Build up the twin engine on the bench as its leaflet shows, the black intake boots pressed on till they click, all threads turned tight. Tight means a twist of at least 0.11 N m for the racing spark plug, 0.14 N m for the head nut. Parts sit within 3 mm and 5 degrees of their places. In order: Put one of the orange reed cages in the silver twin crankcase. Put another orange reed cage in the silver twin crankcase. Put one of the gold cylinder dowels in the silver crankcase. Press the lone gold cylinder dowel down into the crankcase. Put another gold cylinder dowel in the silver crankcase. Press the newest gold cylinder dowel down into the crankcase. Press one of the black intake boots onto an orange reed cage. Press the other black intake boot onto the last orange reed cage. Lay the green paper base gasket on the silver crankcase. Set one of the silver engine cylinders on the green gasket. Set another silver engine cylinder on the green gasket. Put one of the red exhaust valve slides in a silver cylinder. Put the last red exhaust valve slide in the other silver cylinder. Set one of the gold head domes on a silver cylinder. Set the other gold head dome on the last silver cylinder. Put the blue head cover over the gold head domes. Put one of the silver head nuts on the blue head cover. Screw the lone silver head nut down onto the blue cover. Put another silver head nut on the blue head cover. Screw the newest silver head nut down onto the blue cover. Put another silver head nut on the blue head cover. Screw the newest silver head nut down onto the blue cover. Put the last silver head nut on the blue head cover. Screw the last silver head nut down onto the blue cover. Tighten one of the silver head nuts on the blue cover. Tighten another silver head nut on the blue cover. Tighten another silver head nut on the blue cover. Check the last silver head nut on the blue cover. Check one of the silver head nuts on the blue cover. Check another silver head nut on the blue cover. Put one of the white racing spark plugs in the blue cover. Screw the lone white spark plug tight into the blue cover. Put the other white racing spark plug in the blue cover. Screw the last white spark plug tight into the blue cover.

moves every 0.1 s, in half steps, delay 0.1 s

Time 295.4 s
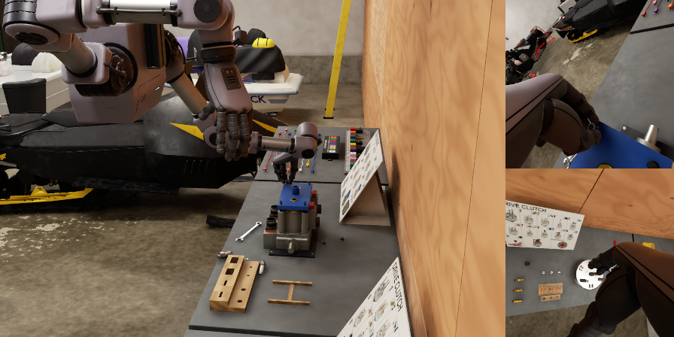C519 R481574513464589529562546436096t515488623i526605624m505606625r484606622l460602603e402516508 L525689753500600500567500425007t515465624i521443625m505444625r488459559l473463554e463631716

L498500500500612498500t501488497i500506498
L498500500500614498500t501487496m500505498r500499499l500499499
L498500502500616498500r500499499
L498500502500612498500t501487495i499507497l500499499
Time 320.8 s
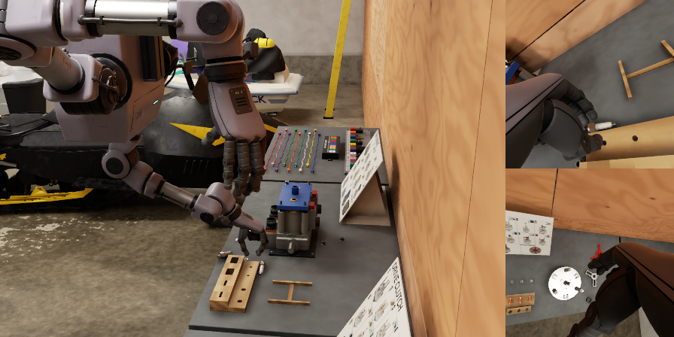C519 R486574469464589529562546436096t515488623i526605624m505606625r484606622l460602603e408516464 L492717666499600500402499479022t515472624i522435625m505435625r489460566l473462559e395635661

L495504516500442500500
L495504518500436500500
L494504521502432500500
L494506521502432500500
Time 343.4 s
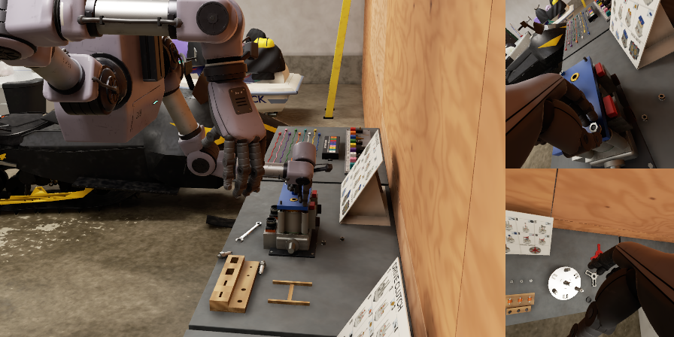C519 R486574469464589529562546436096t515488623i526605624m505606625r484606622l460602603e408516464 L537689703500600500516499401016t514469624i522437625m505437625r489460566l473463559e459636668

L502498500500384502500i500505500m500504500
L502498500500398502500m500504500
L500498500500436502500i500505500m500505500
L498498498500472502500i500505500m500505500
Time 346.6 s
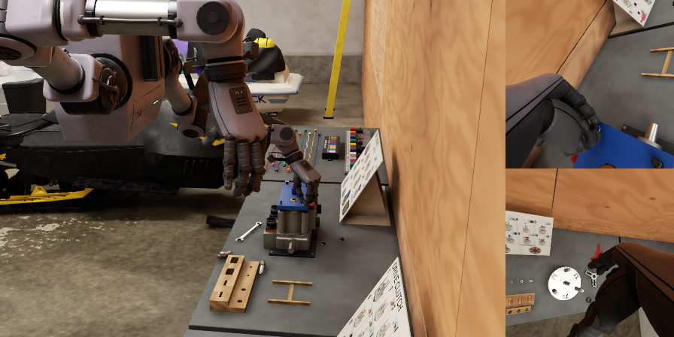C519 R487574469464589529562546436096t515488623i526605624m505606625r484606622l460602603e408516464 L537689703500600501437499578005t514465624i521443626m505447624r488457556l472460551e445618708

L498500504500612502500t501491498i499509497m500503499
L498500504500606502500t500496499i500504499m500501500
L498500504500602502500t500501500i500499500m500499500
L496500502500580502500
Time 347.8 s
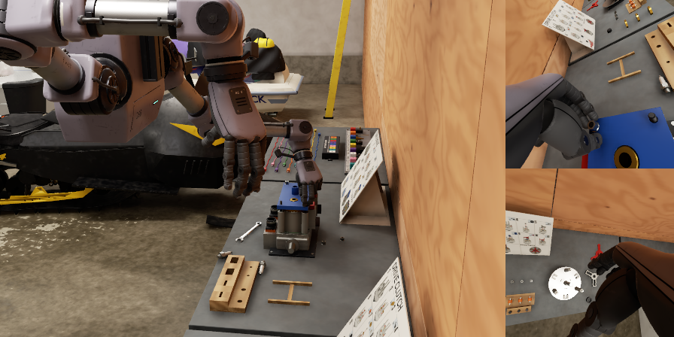C519 R487574469464589529562546436096t515488623i526605624m505606625r484606622l460602603e408516464 L537689703499600502465498594016t515470624i522437626m505440625r488457556l472460551e462618702

L500500498498394498500m500501499
L500500498498398496500i500504500
L500498500500402496500m500501500
L498498496500404496500i500505499
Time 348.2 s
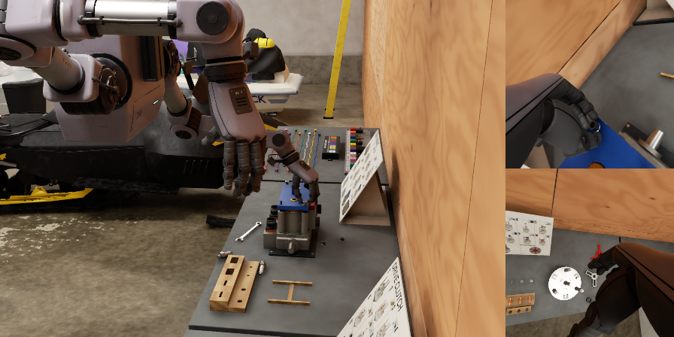C519 R487574470464589529562546436096t515488623i526605624m505606625r484606622l460602603e408516464 L537689703499600501407499536013t514467624i522437627m505441624r488457556l472460551e437621707

L502498496500402496500
L502500496500398498500
L500500498500390498500i500501500
L500500498500386498500
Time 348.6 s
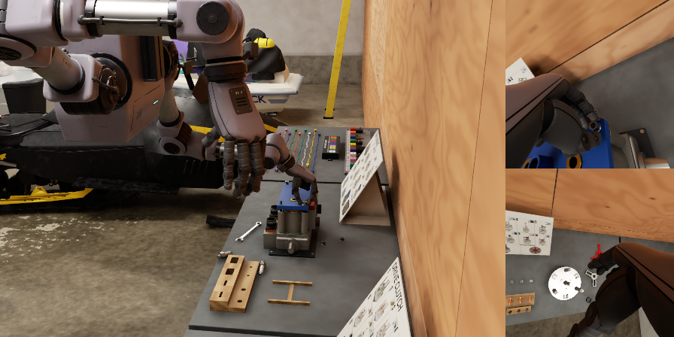C519 R487574470464589529562546436096t515488623i526605624m505606625r484606622l460602603e408516464 L537689703499600500404499473012t514467624i522439626m505441625r488457556l472460551e432629698

L502500500502384500500
L502500500502384500500i500500501
L502500498502382500500i500498501r500500501
L502500498500384500500
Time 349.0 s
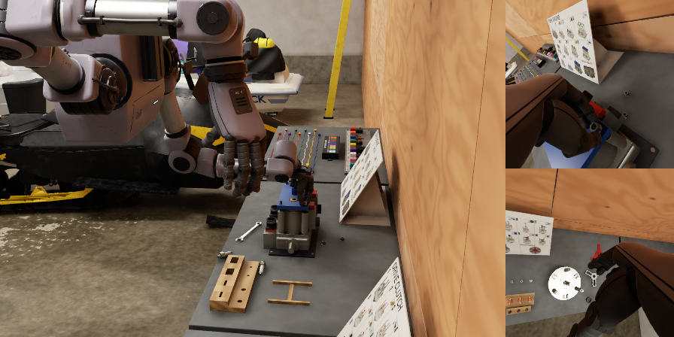C519 R486574469464589529562546436096t515488623i526605624m505606625r484606622l460602603e408516464 L537689703500600500456500410012t514468624i522440626m505441625r488457556l472460551e441638678

L500500498500386500500i500497500
L500500498500384502500
L500500500500384502500t501500500i500504499m500500501r500502507l501502507
L502500500500384502500i499507499m500503500r500503510l501502509
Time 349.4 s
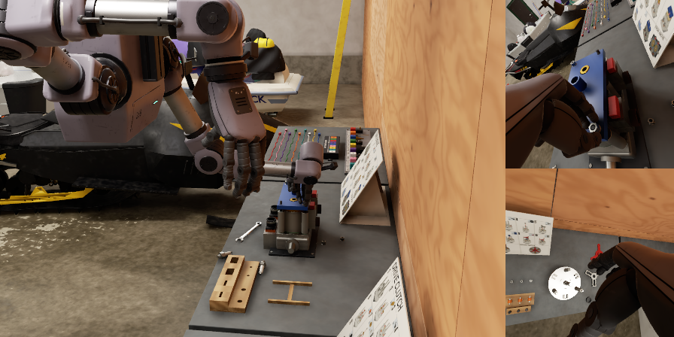C519 R486574469464589529562546436096t515488623i526605624m505606625r484606622l460602603e408516464 L537689703501600499537499407013t514468624i522439626m505441625r488457557l472460551e462635667

L500500500500386502500t501500500m500504500
L500498498500418502500m500505500
L498498498500460502500i500500499m500505500
L498500498500522502500t500497499i500503499m500501499
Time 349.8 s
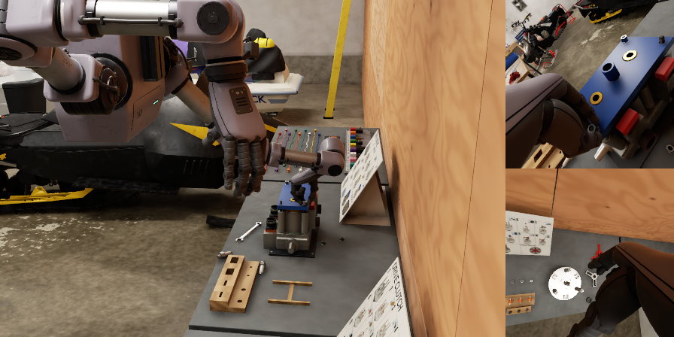C519 R487574470464589529562546436096t515488623i526605624m505606625r484606622l460602603e408516464 L537689703500600500587500451009t515469624i521444626m505444626r489460566l473462560e483623666

L500502500500578500500t501491498i500505498m500501498r500499498l500500498
L498502498500608500500t501489497i499507498m500502497r500500497
L498500500500616500500i499508497m500503498r500500497l500500497
L498500500500614500500t500489497i499509497m500503499r500500497
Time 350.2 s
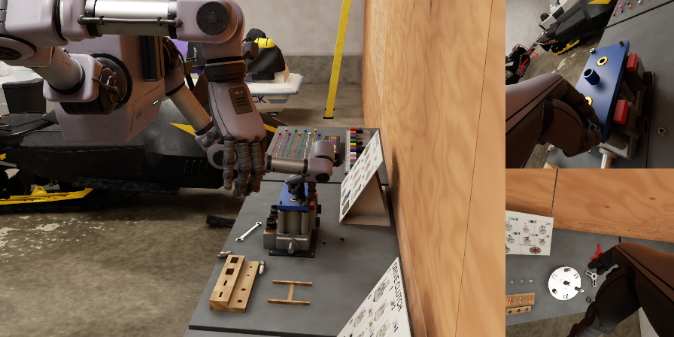C519 R487574469464589529562546436096t515488623i526605624m505606625r484606622l460602603e408516464 L537689703500600500548500412006t516466624i521443625m505446624r489460564l473462558e472630666

L498500500500614500500t500488496m500503499r500500497l500500498
L498502500500614500500r500500497l500500498
L496502500500614498500i499510497m500504499r500500497l500500498
L496500500500614498500r500499497l500500498
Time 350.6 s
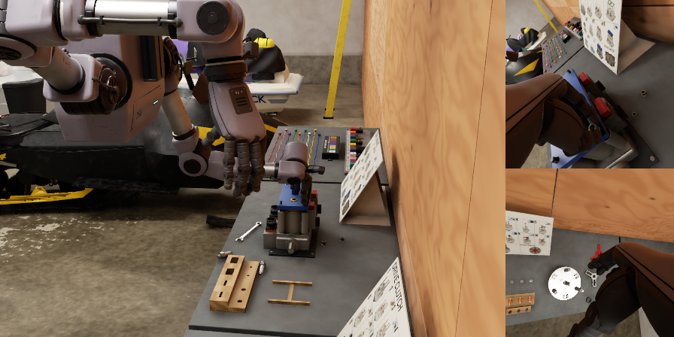C519 R487574469464589529562546436096t515488623i526605624m505606625r484606622l460602603e408516464 L537689703499600500468500405005t516465624i521444626m505446624r489460561l473462555e450638672

L496500500500618498500
L496500502500616500500t499489497i499511496r500499498l500499498
L496500502498614500500
L496500502498608500500
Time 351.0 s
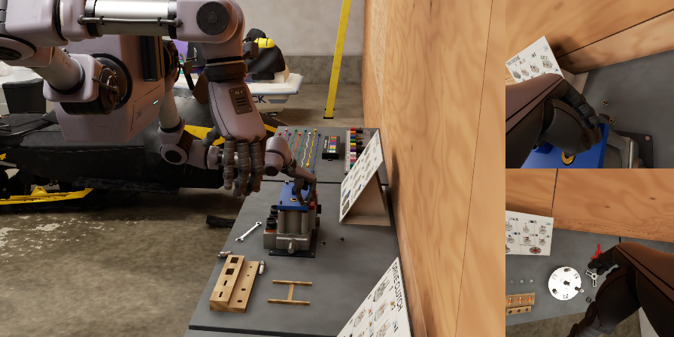C519 R487574469464589529562546436096t515488623i526605624m505606625r484606622l460602603e408516464 L537689702499600501408500461005t516465624i521444626m505447625r488459558l473462553e434634689

L496500502498602498500t499489496r500499499l500499498
L496502502498596500500
L496502504500594500500
L496502504500594500500
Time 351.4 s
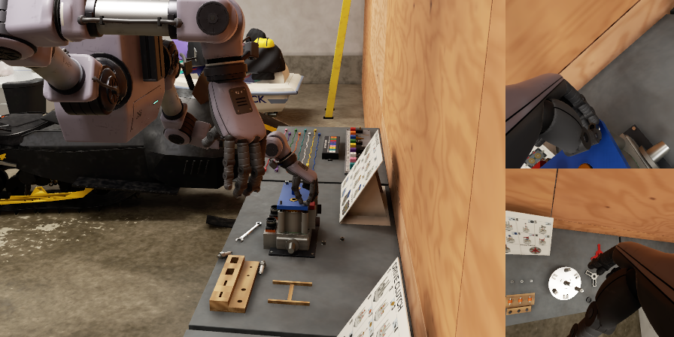C519 R487574469464589529562546436096t515488623i526605624m505606625r484606622l460602603e408516464 L537689702500600501406500534005t516465624i521444626m505446625r488458557l472460551e435623706

L496502504500600502500i499510496r500499499l500499500
L498500504500608502500
L498500504498612502500
L498500506498614502500t499492497i499508497m500503498
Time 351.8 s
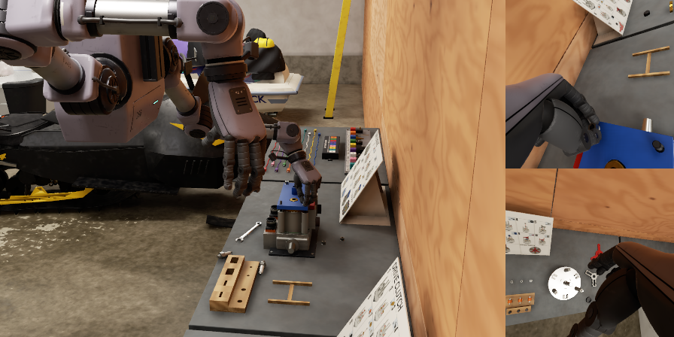C519 R487574469464589529562546436096t515488623i526605624m505606625r484606622l460602603e408516464 L537689703500600501454499589005t516464623i521443626m505446625r488457556l472460551e450618707

L500500504500608500500t499497499i500503499m500501499
L500502504500600500500t500501500i500501500m500501500
L498500502500580502500i500501500m500499500
L496502498502548504500t500502500i500501499
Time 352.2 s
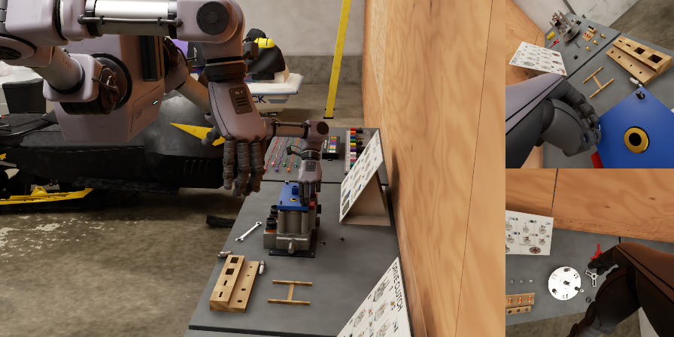C519 R487574469464589529562546436096t515488623i526605624m505606625r484606622l460602603e408516464 L538689703501600499527501596007t516465623i522440627m505445625r488457556l472460551e478614693

L496502500502520502500t500501500i500501499m500498500
L496502500502508502500t500503500i500498499m500497500
Lt500503500i500497500m500496500
Li500497500m500497500
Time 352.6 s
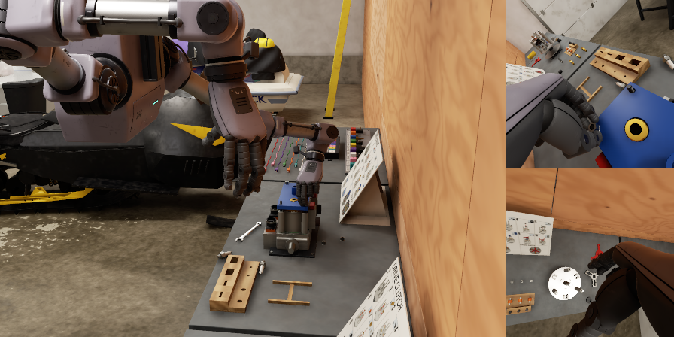C519 R487574469464589529562546436096t515488623i526605624m505606625r484606622l460602603e408516464 L537689703500600500541500591011t516468623i522441626m505442625r488457556l472460551e488609686

Lt501500500i500497500m500498500
L502500502500482500500t500498500i500497500m500501500
L502502502500452500500t500497500m500501500
L498502502500430500500i500500501r500501501
